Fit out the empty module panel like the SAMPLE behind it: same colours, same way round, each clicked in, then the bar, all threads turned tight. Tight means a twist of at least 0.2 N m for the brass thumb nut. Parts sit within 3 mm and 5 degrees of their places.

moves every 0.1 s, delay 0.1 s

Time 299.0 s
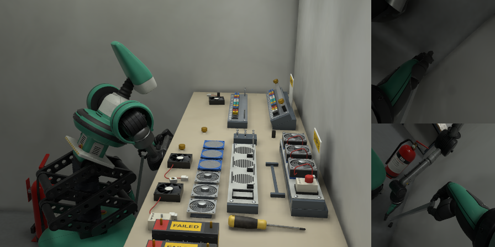C518 R436756879474592528408468520004t516534623i515561625m507545563r490543556l478542551e466721782 L414832898525538589509407537029t555396574i527357597m504347602r483355597l460377585e364721877

B518512506
B511507504
hold
hold
hold
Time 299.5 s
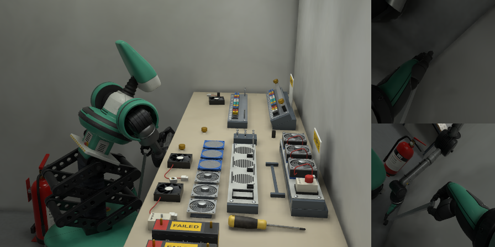C518 R438755885473592527407468519004t516534623i515561625m507545563r490543556l478542551e469721788 L416832903524538590508407537029t555396574i527357597m504347602r483355597l460377585e365721882

Rt501523491i505473488
hold
hold
hold
Rt506524491 L500500500
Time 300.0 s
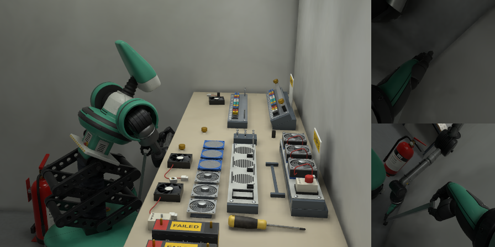C518 R438756885473592528407468519004t512534623i517560625m507545563r490543556l478542551e469721788 L416832903524538590508407537029t555396574i527357597m504347602r483355597l460377585e365721882

R500500500500501500500e505499499 L500501500
R499501501500502500500e507499497 L500502500
R499503501501503500500e506500496 L500504500501500500500r500501501
R499505502501505500500e504502493 L501507500r500500501
R499507502501507500500e503503491 L501509500501500500500
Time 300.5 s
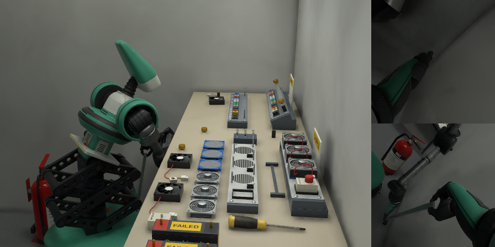C518 R438757886475592529408468523004t514533624i517560625m507545563r490543556l478542551e471721787 L416834903524537590508407536029t555396574i527357597m504347602r483356597l460377585e367723880

R498509503501509500500t506525490i503475488e504504490 L501511501501500500500
R498510504502510500500e506503490 L501512501501500499500
R498510504502510500500e507502490 L500513501502500499500
R498510504502510500500e508501491 L501513501
R498510503501510500500e507500492 L501513501501500500500
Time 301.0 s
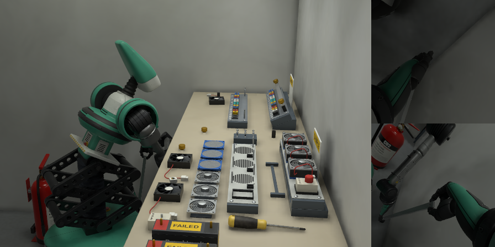C518 R437763888481592535413468538004t514533624i518560625m507545563r490543556l478542551e474722782 L416841904524534591507406533029t555396574i527357597m504347602r483355598l460377585e372727876

R498510503501510500500t507525490i502475488e507500493 L500512501501500500500
R498509503502509499500e505500494 L501511500501500500500
R498509503502508499500e503501495 L500510500501500500500
R499506502501506500500 L501507500
R499503501501505500500 L500505500
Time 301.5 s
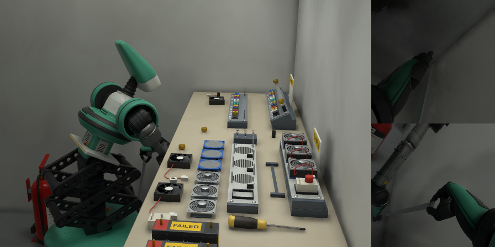C518 R436768890488591539420468550004t518533624i516560625m507545563r490543556l478542551e476722779 L417846904524532592507405531029t555396574i527357597m504347602r483355598l460377585e378730871

R499501501 L500503500
L500501500501499500500
hold
Rt501525490 L500500500500500500500
hold
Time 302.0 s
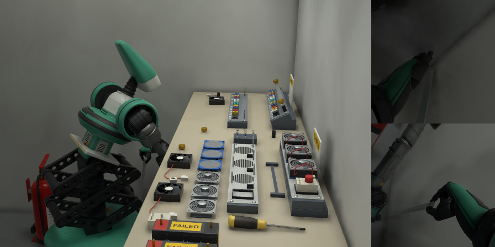C518 R436768890489591540421468552004t519533624i516560625m507545563r490543556l478542551e475723779 L417847904524531592507405530029t555396574i527357597m504347602r483355598l460377585e380731870

hold
R500500500
Rt500525490 L500500500
R500501500 L500501501
R499503500500499500500e505497503 L501502501
